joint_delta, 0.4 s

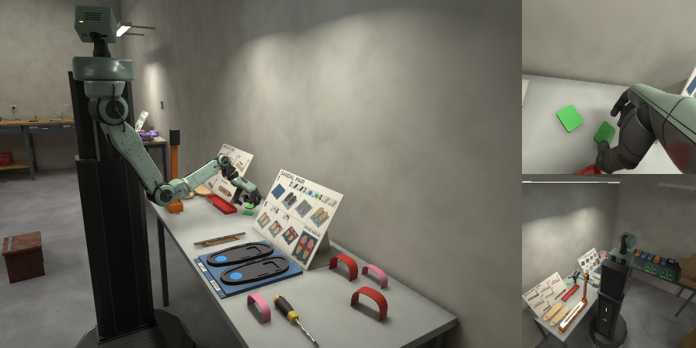R joints -103 21 91 -27 -86 52, 19 612 43, -6 5 -100, 66 75 0, 36, tips 20 18 135, 20 94 137, 8 52 89, -13 49 79. Torso joints 632. Base. Camera 1456 -144 644, -84 48 -26, 50 87 1

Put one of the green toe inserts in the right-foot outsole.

R446598319456526555501t500499500i500500500m500500500r500500500 B500500500
